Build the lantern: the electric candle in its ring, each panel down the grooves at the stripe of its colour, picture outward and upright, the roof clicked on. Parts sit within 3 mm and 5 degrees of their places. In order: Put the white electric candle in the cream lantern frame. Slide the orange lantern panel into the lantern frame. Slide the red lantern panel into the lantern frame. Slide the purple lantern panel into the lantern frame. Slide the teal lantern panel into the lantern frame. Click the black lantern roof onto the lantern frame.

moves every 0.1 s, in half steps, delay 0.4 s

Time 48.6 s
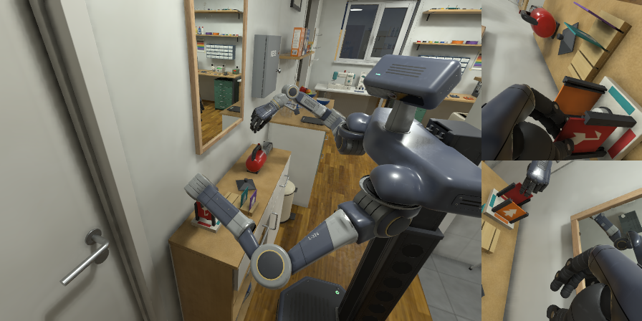C530 R525602504463590522428487432016t515531625i524562626m506562625r490540566l479539560e628594525 L470653419463590523454504411000t515461624i524446625m506447625r490458557l478458552e524621329

Lt500504500i500495500m500496500
Lt500505500i500495500m500493500r500502503l500500502
Li500496500r500503504l500502505
Lr500503504l500501504
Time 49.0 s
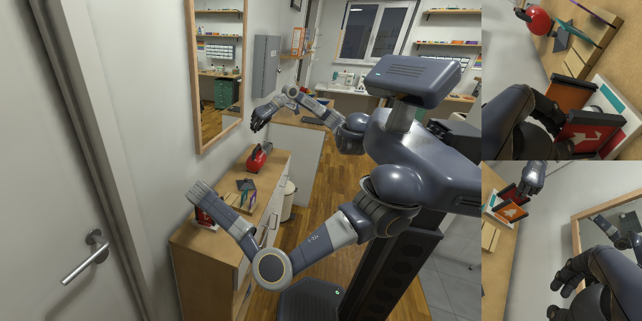C530 R525602504463590522428487432016t515531625i524562626m506562625r490540566l479539560e628594525 L470656419463590523454504411004t515463624i524444625m506445625r490458557l478458552e525623330

R502500497500498500500 L502494497t500501500r500500505
R501506487499490497500 L502472497t500501500i500499500l500500502
R500514477501480494500 L503446495500498500500r500499503
R499520469501472491500 L512432484505486496500r500500502e499476474
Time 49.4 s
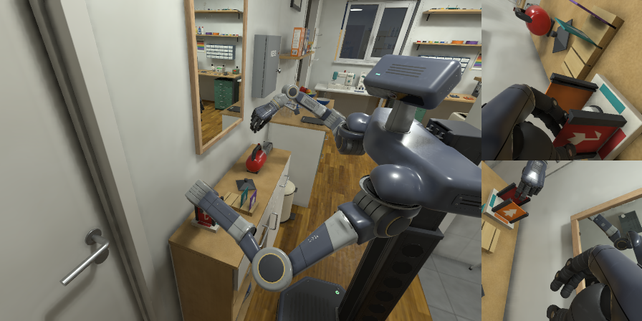C530 R525602504463590522428487432016t515531625i524562626m506562625r490540566l479539560e628594525 L470656419463590523454504411014t515468624i524439625m506438625r490461561l478460556e525623330

R500524465502468489500 L521428468508474493500l501500501e509482452
R500526461502466489500 L529432459509468492500e518490446
R498526460501466491500 L532438456511466490500e522494446
R497526461501464494500 L544452452511466490500l500501501
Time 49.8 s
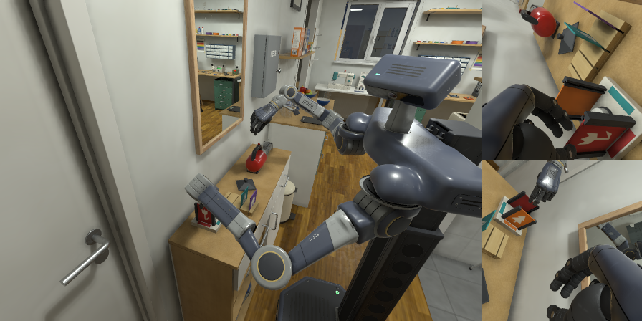C530 R525606500464592517438490423016t515531625i524562626m506562625r490540566l479539560e624596525 L470646417463590523458506409016t515469624i524438625m506438625r490460565l478460558e524619327

R499526462501464494500 L556468447509468492500
R499526462500464493500e456506495 L570490444509470492500
R499526462500464493500 L580508442508470493500
R499526462500464496500 L584518443508472493500e582542443
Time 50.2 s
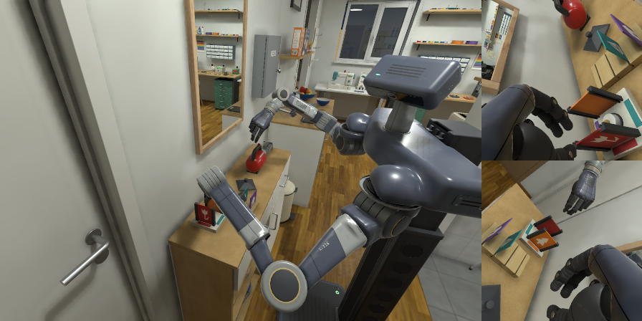C530 R524612492467594509460494408016t515531625i524562626m506562625r490540566l479539560e615599525 L478632407463591520483515403016t515469624i524438625m506438625r490460566l479460559e529618313

R498526464499466497500 L583524444507476492500e586542451
R498526464499466497500 L579524449506480494500e588544464
R498528464499464497500 L570520455505482496500e586542476
R498528464499464497500 L555516465503484495500e571532486
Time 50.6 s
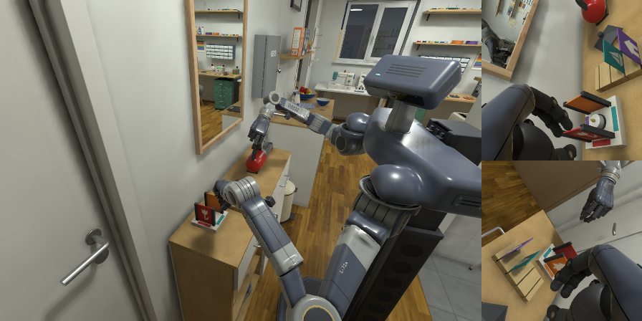C530 R523619482470596499490496401016t515531625i524562626m506562625r490540566l479539560e606601524 L497634393463591518509523403016t515469624i524438625m506438625r490460566l478461559e545626299

R499528462498464499500 L540512475502488497500e553522492
R498528464497464501500 L521508487
R498528464497464501500
R498526464497464501500
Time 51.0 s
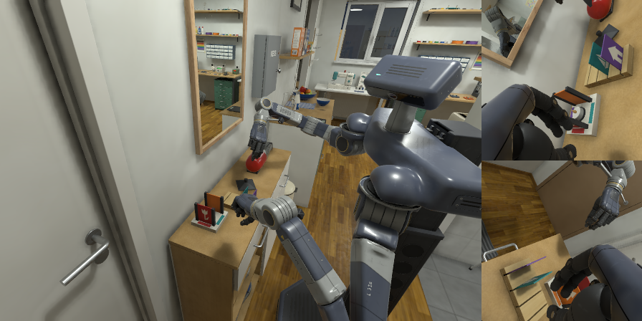C530 R523624475473596491514495401016t515531625i524562626m506562625r490540566l479539560e597604522 L509638385464592517522526406016t515469624i524438625m506438625r490460566l478461559e565636293

R498526464496464502500e463508481
R501528463498464503500e464508479 L503498499
R501528463498464503500e460506477
R499526462497466505500
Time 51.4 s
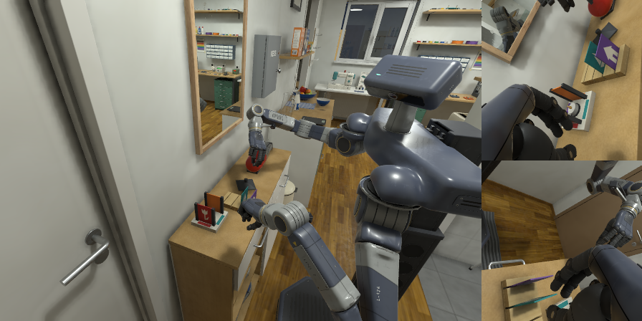C530 R522632465477595481545492411016t515531625i524562626m506562625r490540566l479539560e588607518 L512639383464592516524526406016t515469624i524438625m506438625r490460566l478461559e568637293

R498526464496466507500
R498528464494464506500
R500528465494464506500
R500526465495468509500e471496478
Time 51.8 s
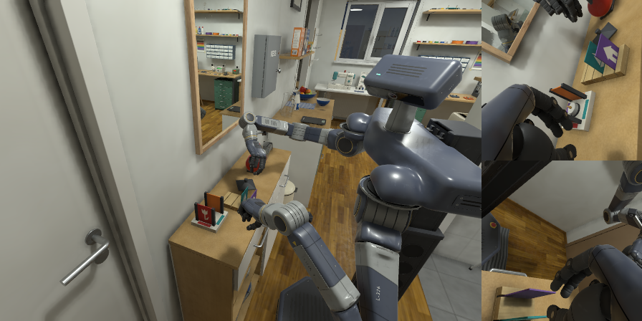C530 R521638457480594473567493427016t515531625i524562626m506562625r490540566l479539560e580609513 L512639383464592516524526406016t515469624i524438625m506438625r490460566l478461559e568637293

R500524468495470509500e474480485
R501522475496474507500
R499522481497482505500
R502518489498490503500
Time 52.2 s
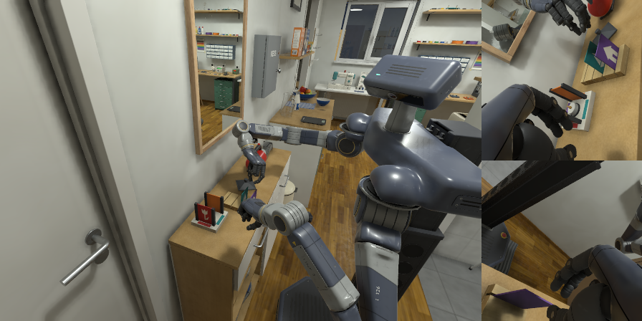C530 R521643449484592465583494445016t515531625i524562626m506562625r490540566l479539560e573611507 L512639383464592516524526406016t515469624i524438625m506438625r490460566l478461559e568637293

R502514497
R503510499
hold
R502500501
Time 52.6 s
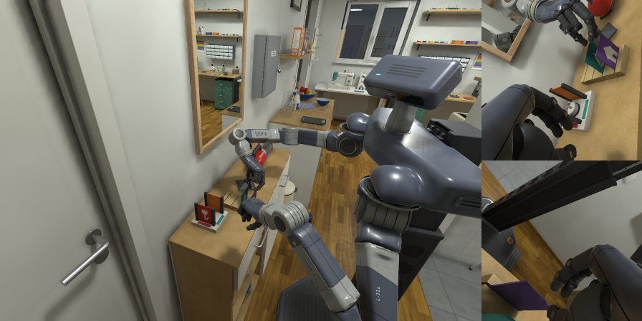C530 R520648445486591460591496458016t515531625i524562626m506562625r490540566l479539560e569610504 L512639383464592516524526406016t515469624i524438625m506438625r490460566l478461559e568637293

hold
hold
hold
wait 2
R504500505 L503500502
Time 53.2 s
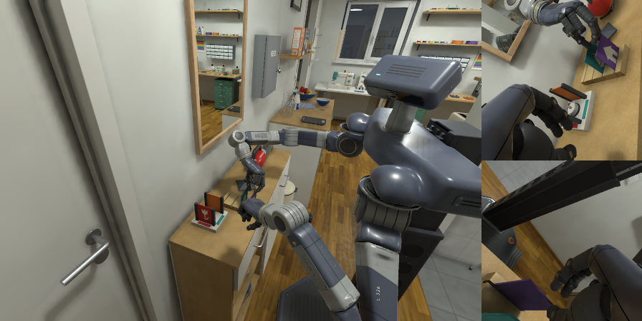C530 R520650445485591460591496458016t515531625i524562626m506562625r490540566l479539560e569611504 L512639383464592516524526406016t515469624i524438625m506438625r490460566l478461559e568637293

hold
L503498502
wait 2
R503512499
R503526499
R503530499e501508498
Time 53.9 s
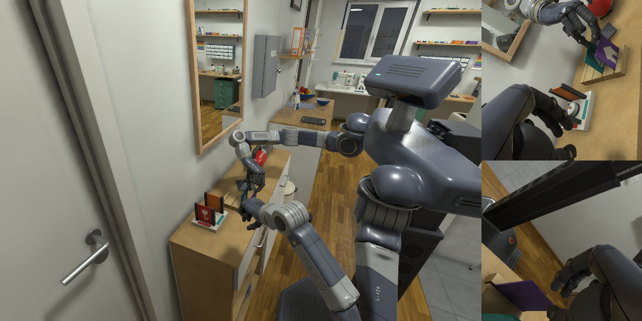C530 R520650445485591460591496458016t515531625i524562626m506562625r490540566l479539560e570611505 L512639383464592516524526406016t515469624i524438625m506438625r490460566l478461559e568637293

R503528499t500505500i500495500m500496500
R502520501t500506500i500494500m500495500
R502514501i500493500m500495500
Rt500505500i499493500m500495500
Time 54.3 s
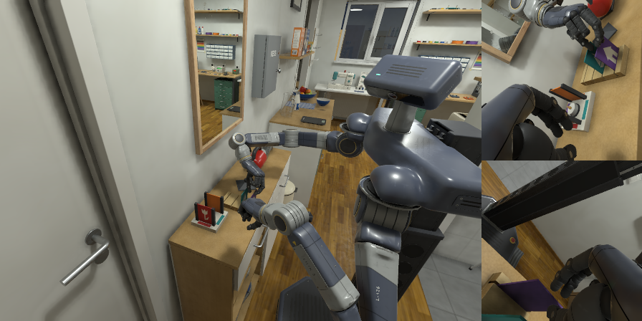C530 R521655445486591460591496458016t515531625i524562626m506562625r490540566l479539560e570613504 L512639383464592516524526406016t515469624i524438625m506438625r490460566l478461559e568637293

Rt500505500i499494500m500495500
Rt500505500m500495500
Rt500504498i499496498m500499499
R503496499t501508497i499494498m500498498r500501498l500500498
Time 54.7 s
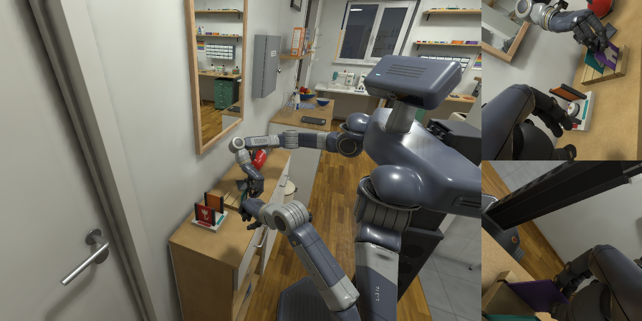C530 R520658445485591460591496458003t515537625i524555626m506556625r490540566l479539560e570615504 L512639383464592516524526406016t515469624i524438625m506438625r490460566l478461559e568637293

R503480499500502500500t501511495i499494497m500497497r500500497l501500497
R501460498501504498500t501510496m500497498r500500497
R501458494502514492500t501509497i498494498r500500497l501501497
R503462488503524488500r500500497
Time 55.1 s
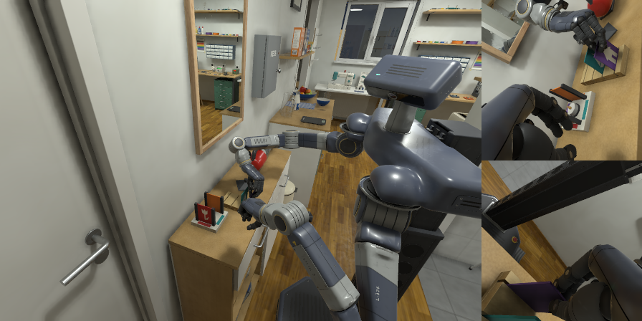C530 R520658445485591460591496458000t515538625i524553626m506554625r490540566l478539559e570615504 L512639383464592516524526406016t515469624i524438625m506438625r490460566l478461559e568637293

R502468485504530486500r500500497l500500498e503486506
R502470485505532487500t501508498r500500497l500500498e502482508
R502472485506534485500i499495498l500500498
R502472485504534486500
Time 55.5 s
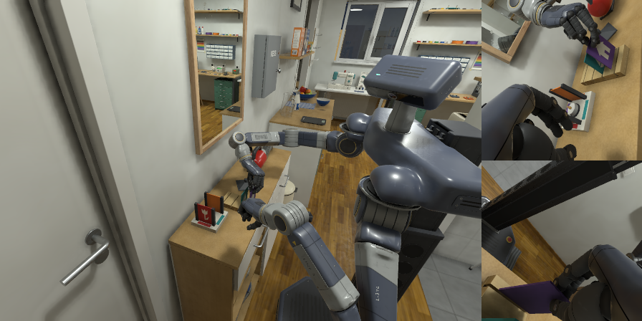C530 R520649443487592464584491446000t515539624i524552626m506554625r490540561l479540555e570612505 L512639383464592516524526406016t515469624i524438625m506438625r490460566l478461559e568637293

R499472486504534489500m500497499r500501498l500501499
R497474485505532487500
R496476486505532487500r500501499l500501499e503484506
R494478487506534490500r499502499e505484507
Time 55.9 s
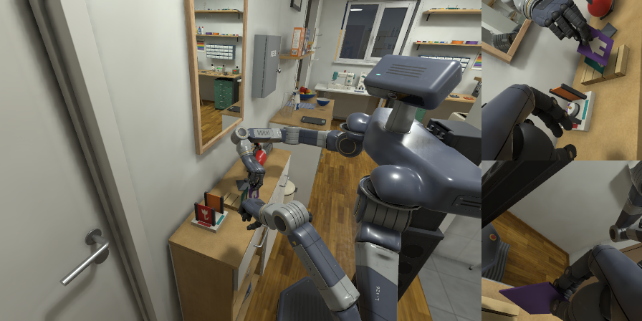C530 R520643440489595471565485426000t515539624i524552626m506554625r490540559l479540553e572609507 L512639383464592516524526406016t515469624i524438625m506438625r490460566l478461559e568637293

R493480489506534490500e505484507
R490480489506534490500e505482507
R489482491507536492500e503482506
R487484490507536492500e503480506
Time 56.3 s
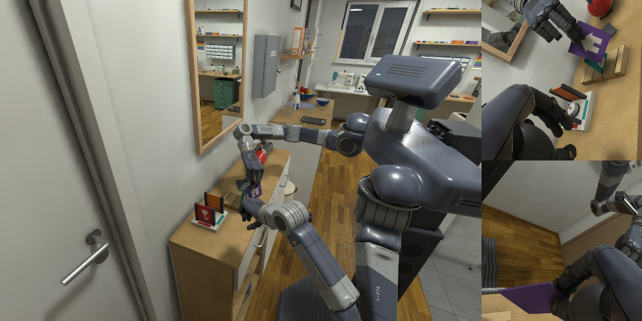C530 R519638438491597478546484413000t515539624i524552626m506554625r490542557l478541552e573606508 L512639383464592516524526406016t515469624i524438625m506438625r490460566l478461559e568637293

R487484490507534492500e501476505
R484484491507534492500
R484486491506534494500
R483488493507534495500
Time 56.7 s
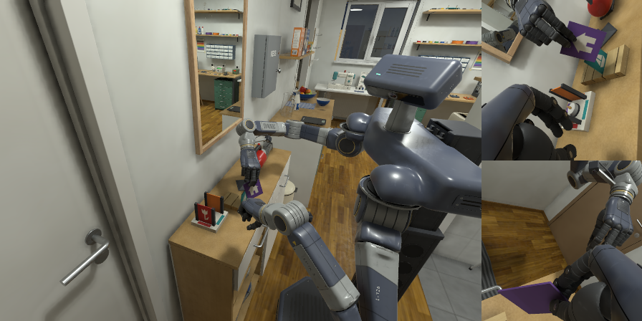C530 R516635436493599485519486403000t515539624i524552626m506554625r490543557l478541552e573602510 L512639383464592516524526406016t515469624i524438625m506438625r490460566l478461559e568637293

R482488494507536495500
R482486492507536495500e497464498
R482488492508536498500e494456494
R482490492508534498500
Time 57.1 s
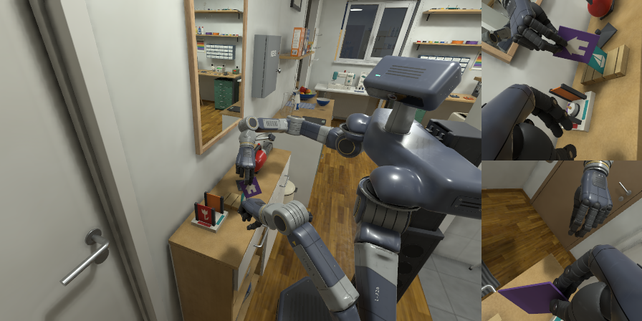C530 R512632434495600492492492401000t515539624i524552626m506554625r490543557l478541552e573596510 L512639383464592516524526406016t515469624i524438625m506438625r490460566l478461559e568637293

R481490493508534498500
R478488494508536498500
R478488494508536498500
R479488492509534501500e489452482
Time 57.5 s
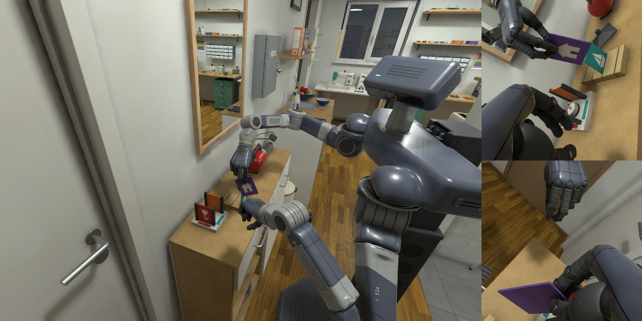C530 R507629433498600500462499407000t515539624i524552626m506554625r490543557l478541552e572588509 L512639383464592516524526406016t515469624i524438625m506438625r490460566l478461559e568637293

R481490493511534502500e488448477
R481492493511536502500e486454473
R478492494509536501500t502508497m499496498e484458468
R475492495509534501500
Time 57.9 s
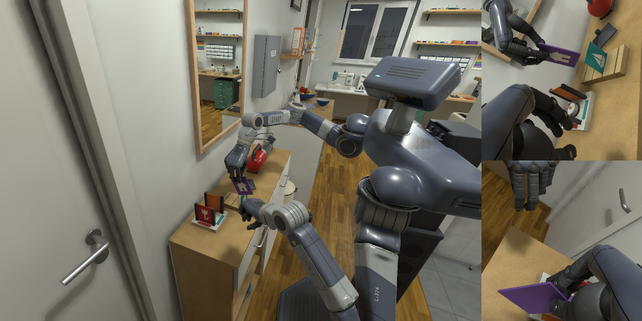C530 R501627431500600508439506421000t515539624i524552626m506554625r490543557l478541552e570578506 L512639383464592516524526406016t515469624i524438625m506438625r490460566l478461559e568637293

R474494497510534503500
R474494497511536504500e474490464
R474494497511536504500e470504464
R471496497511534504500e468510463
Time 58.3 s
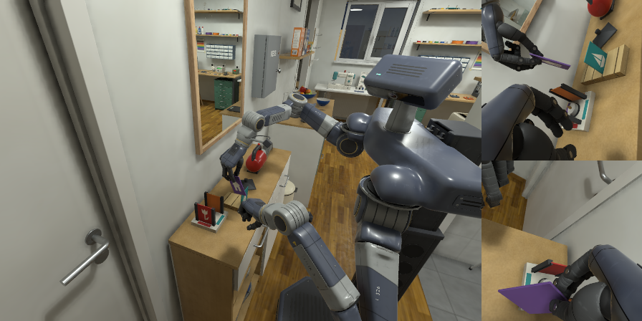C530 R497626431503599514422511439000t515539624i524552626m506554625r490543557l478541552e567569499 L512639383464592516524526406016t515469624i524438625m506438625r490460566l478461559e568637293

R469498498511534504500e470502457
R470500496510534506500
R469500498512534507500
R465500500514534508500
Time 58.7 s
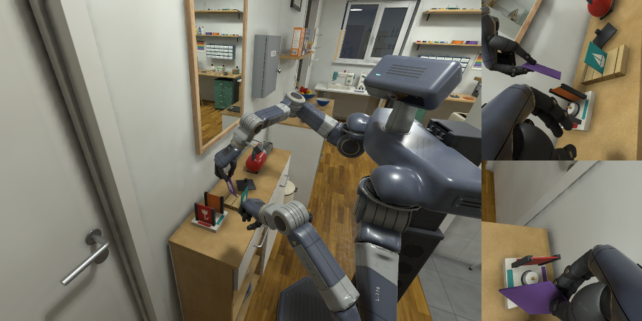C530 R490625430505598521408513463000t515539624i524552626m506554625r490543557l478541552e561568491 L512639383464592516524526406016t515469624i524438625m506438625r490460566l478461559e568637293

R462502501514534508500
R461506503511532509500
R461508503511532509500
R460508505513532510500
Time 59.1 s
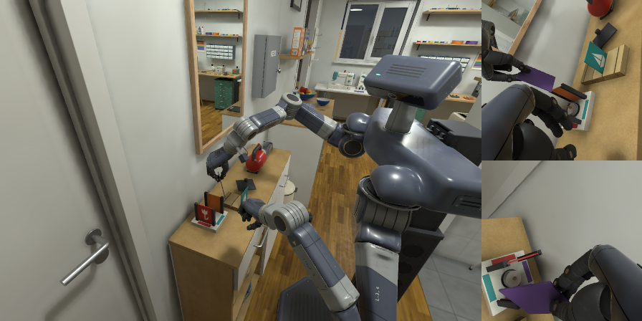C530 R481625430507595530401510493000t515539624i524552626m506554625r490543557l478541552e555567480 L512639383464592516524526406016t515469624i524438625m506438625r490460566l478461559e568637293

R460508502513532510500e481518426
R461506503513530510500
R471506502511524509500
R480506502508516507500
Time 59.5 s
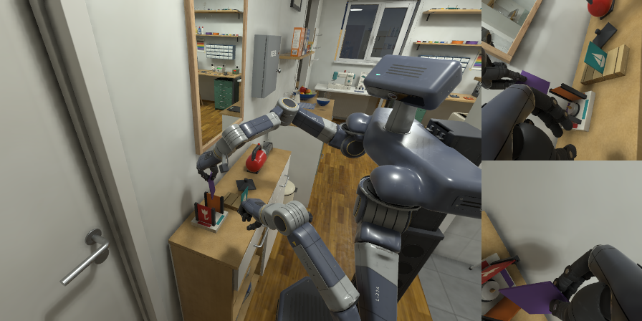C530 R471627431510593536402503519000t515539624i524552626m506554625r490543557l478541552e549570466 L512639383464592516524526406016t515469624i524438625m506438625r490460566l478461559e568637293

R488508505506510506500
R498510503
R501508503
hold
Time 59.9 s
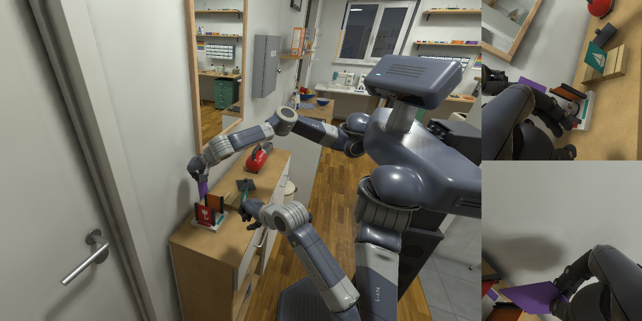C530 R465629431511591541406496535000t515539624i524552626m506554625r490543557l478541552e546574452 L512639383464592516524526406016t515469624i524438625m506438625r490460566l478461559e568637293

hold
hold
R504500500501502503500
R503502502500506504500
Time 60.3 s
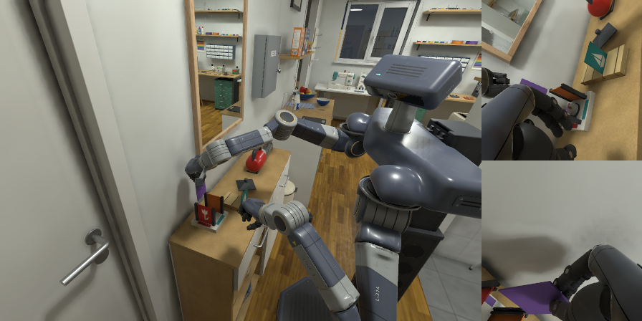C530 R464630431511590542407495536000t515539624i524552626m506554625r490543557l478541552e545576450 L512639383464592516524526406016t515469624i524438625m506438625r490460566l478461559e568637293

R503504502500506504500
R503502502500506504500
R503502502500504504500
R503504502500504504500m500497499
R503508502
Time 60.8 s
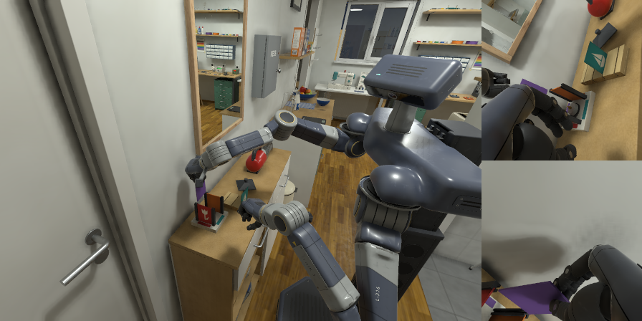C530 R464631431510591541408492539000t515539624i524552626m506554625r490543557l478541552e545577450 L512639383464592516524526406016t515469624i524438625m506438625r490460566l478461559e568637293

R503508502
R503508502
R503510502
R503508502
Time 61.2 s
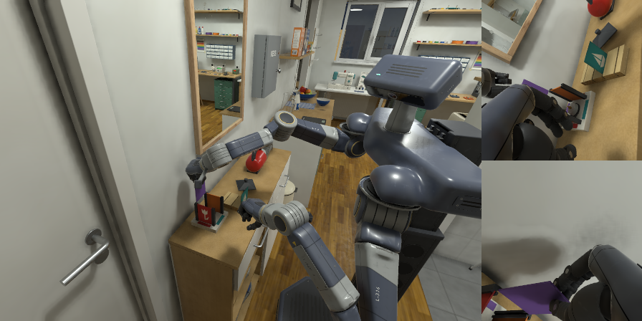C530 R464632431509591541410490541000t515539624i524552626m506554625r490543557l478541552e545577449 L512639383464592516524526406016t515469624i524438625m506438625r490460566l478461559e568637293

hold
hold
R503502499
hold
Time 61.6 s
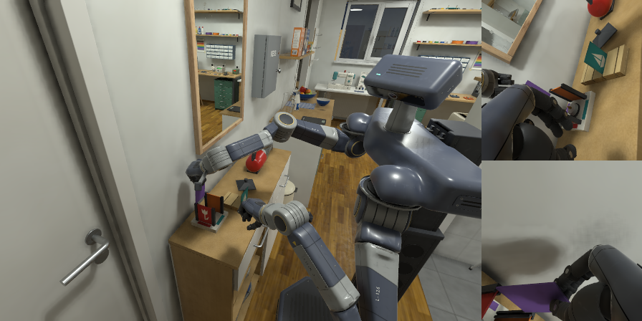C530 R464634432509591541410490542000t515539624i524552626m506554625r490543557l478541552e545578450 L512639383464592516524526406016t515469624i524438625m506438625r490460566l478461559e568637293

hold
R503492499
R503482499
R503480502
R503484502
R503490502
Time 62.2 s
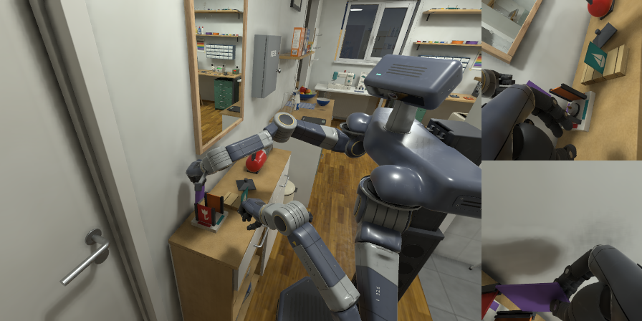C530 R464634432509591541410490541000t515539624i524552626m506554625r490543557l478541552e545578450 L512639383464592516524526406016t515469624i524438625m506438625r490460566l478461559e568637293

R503494502
R503496502
hold
hold
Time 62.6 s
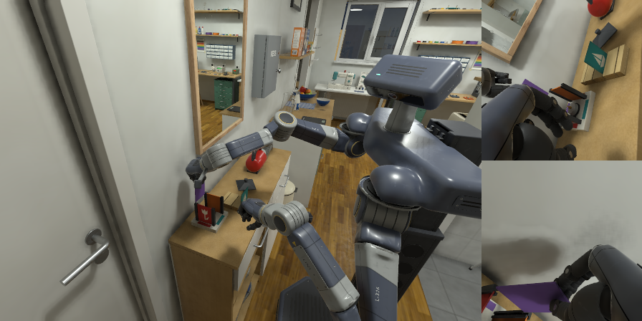C530 R464631431509591541410490541000t515539624i524552626m506554625r490543557l478541552e545577450 L512639383464592516524526406016t515469624i524438625m506438625r490460566l478461559e568637293

R503500499503500499500
R503500499505502499500
R504502500507502500500
R503502502507500500500
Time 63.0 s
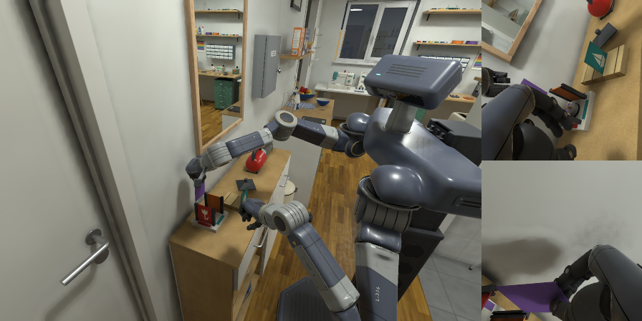C530 R464630431509591541410490541000t515539624i524552626m506554625r490543557l478541552e545577450 L512639383464592516524526406016t515469624i524438625m506438625r490460566l478461559e568637293

R502502501508500498500
R502500501508502498500
R504502500507502500500
R504502500505500499500
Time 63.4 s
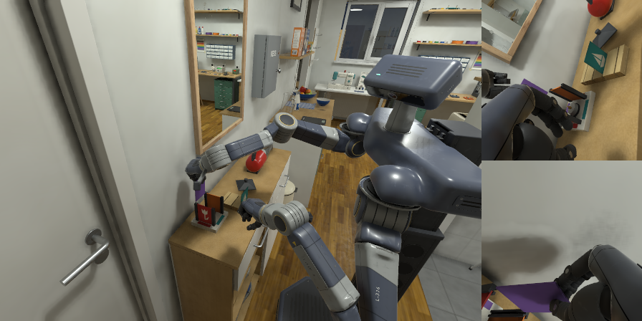C530 R464631431510589545410489542000t515539624i524552626m506554625r490543557l478541552e545578447 L512639383464592516524526406016t515469624i524438625m506438625r490460566l478461559e568637293

R503502499505500499500
R502504501
R503506502
R503508502
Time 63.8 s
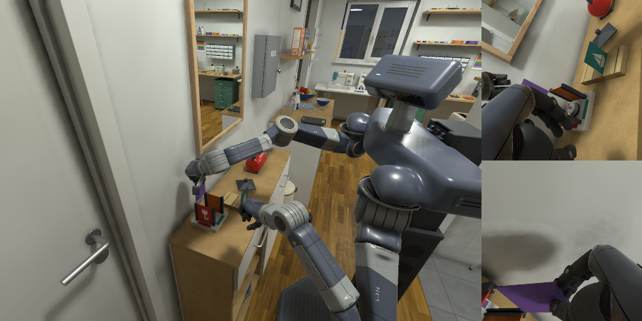C530 R464631431512586550410488542000t515539624i524552626m506554625r490543557l478541552e545580443 L512639383464592516524526406016t515469624i524438625m506438625r490460566l478461559e568637293

R503510502
R503510502
hold
R503502502
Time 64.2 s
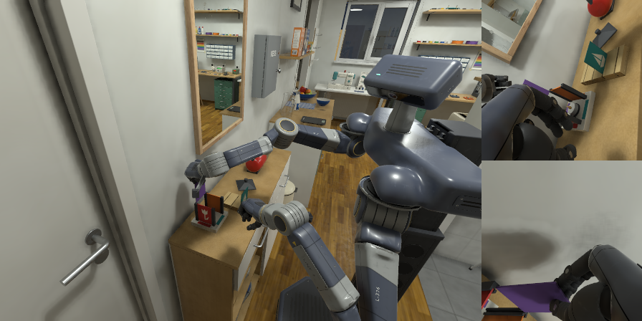C530 R464633431512585551410488542000t515539624i524552626m506554625r490543557l478541552e545581441 L512639383464592516524526406016t515469624i524438625m506438625r490460566l478461559e568637293

Rt503508498m500495498
hold
hold
hold
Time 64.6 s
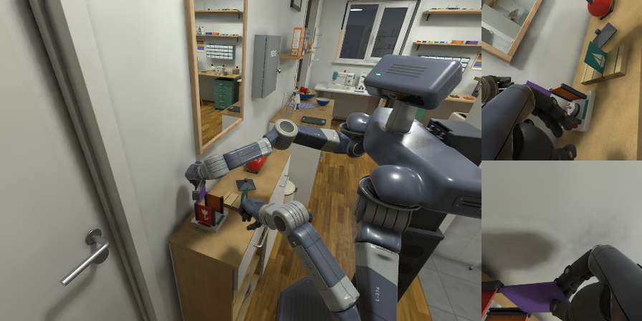C530 R464635431512585551410488542000t515539624i524552626m506554625r490543557l478541552e545582441 L512639383464592516524526406016t515469624i524438625m506438625r490460566l478461559e568637293

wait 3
R505520503e498508492
R505544503e497520489
R503556502e497532489 Le500498500
R502556501500500500500
R503554502
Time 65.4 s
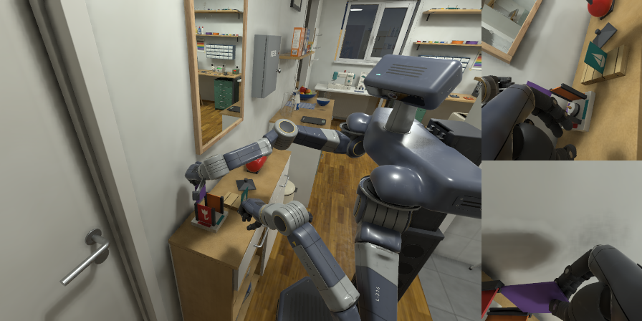C530 R464637431512585551410488542000t515539624i524552626m506554625r490543557l478541552e545583441 L512639383464592516524526406016t515469624i524438625m506438625r490460566l478461559e568637293

R503552502t502506498i499497499m500497498
R503538502t501502500i500499500m500499500
R503522502t500499500i500501500m500501500
R503508502t500498500i500502500m500502500
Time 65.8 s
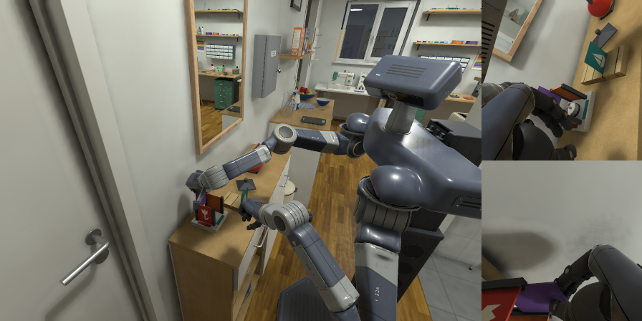C530 R464648431513585551410488542000t515539624i524552626m506554625r490543557l478541552e544590440 L512639383464592516524526406016t515469624i524438625m506438625r490460566l478461559e568637293

R503502502t500497499i500505500m500503499
Rt500496500m500504500
Rt500494500i500508500m500506500r500500503l500499503
Rt500496500i500506499m500505500r500500504
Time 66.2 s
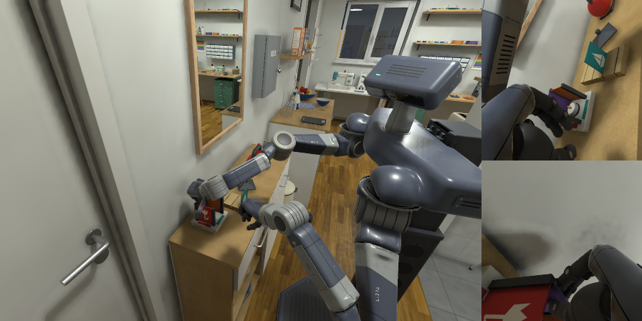C530 R464655431512585551410488542002t515537625i524553626m506555626r490543557l478541552e544593439 L512639383464592516524526406016t515469624i524438625m506438625r490460566l478461559e568637293

Rr500499503
Rr501497504l501498503
R503482502r500498505l501498503
R505456503
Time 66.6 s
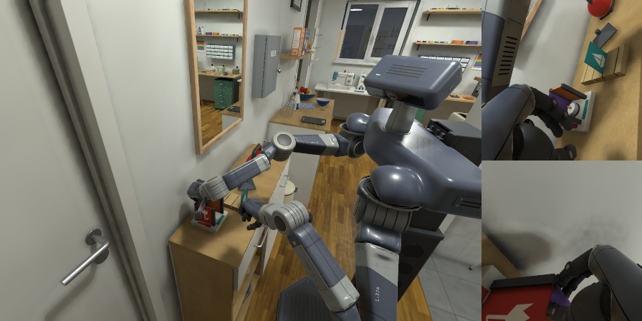C530 R464656431512585551410488542014t515532624i524561626m506561625r490542559l478540554e544594439 L512639383464592516524526406016t515469624i524438625m506438625r490460566l478461559e568637293

R505454503r500500502l501500502
R505476503r500500501
Rl500501501e498514503
Rl500501501e497526505
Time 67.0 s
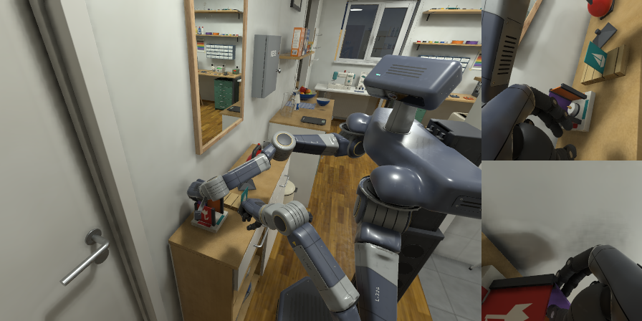C530 R464653431512585551410488542016t515531624i524563625m506562625r490540564l479538557e544591440 L512639383464592516524526406016t515469624i524438625m506438625r490460566l478461559e568637293

Rt500498500i500502500m500502500e499524506
R514488515499496502500t500494500i500506500m500506500e495506544
R529472533496492502500e497482589
R537462544494490503500e504472604
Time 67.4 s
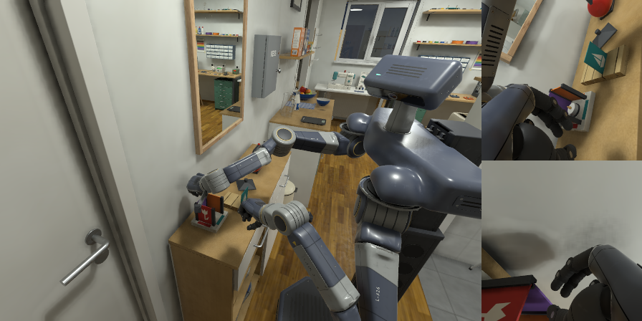C530 R465648431512585551410488542016t515531624i524563625m506562625r490540566l479539559e544592442 L512639383464592516524526406016t515469624i524438625m506438625r490460566l478461559e568637293

R545460554492486502500e515466613
R555456564491482504500e530458627
R563452571491480504500 L501500514499494497500
R566450573490480501500 L501500542496486495500
